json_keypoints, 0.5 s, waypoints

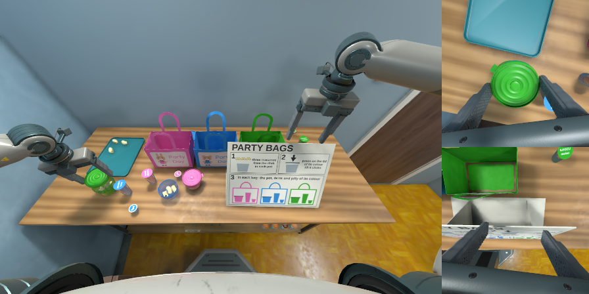R 500 -296 291, 0 0 -100, -15 -99 0, 101. L 440 518 117, 14 5 -99, 35 -94 0, 91. Base. Head 0 49. Camera 131 2 658, 66 0 -75, 0 -100 0
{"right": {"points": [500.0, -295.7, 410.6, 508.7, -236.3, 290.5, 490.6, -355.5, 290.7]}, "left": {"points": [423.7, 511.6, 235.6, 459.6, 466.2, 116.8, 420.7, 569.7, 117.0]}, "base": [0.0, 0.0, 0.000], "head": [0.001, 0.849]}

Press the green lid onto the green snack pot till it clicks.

{"right": {"points": [501.4, -296.1, 409.8, 510.0, -236.7, 289.7, 491.9, -355.8, 289.9]}, "left": {"points": [419.7, 519.7, 192.5, 455.6, 479.2, 73.7, 419.3, 575.2, 74.4]}, "base": [0.0, -0.2, 0.000]}
